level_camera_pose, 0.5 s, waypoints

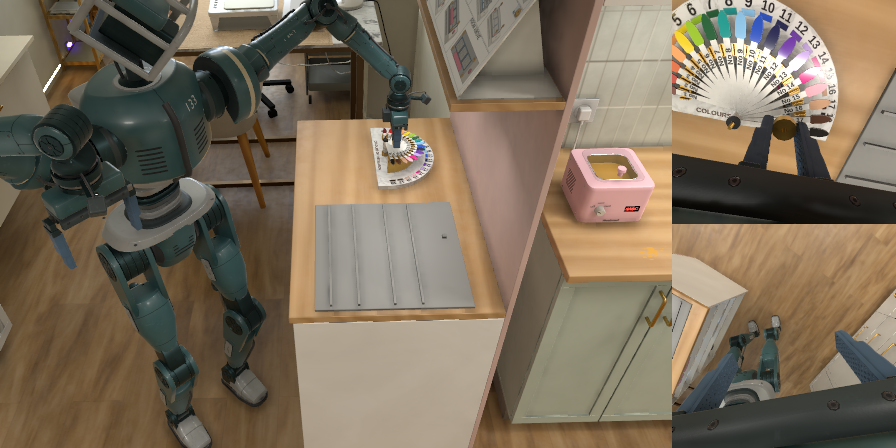R -381 685 707, 0 100 0, -68 0 -73, 110. L 174 1076 1538, 1 100 0, 4 0 -100, 25. Base. Camera 1191, -1 68 73, 100 1 0
R405671427500600500432500427110 L544769635501600500504500400025 B500500500

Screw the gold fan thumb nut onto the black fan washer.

L537770649500600500504500400000
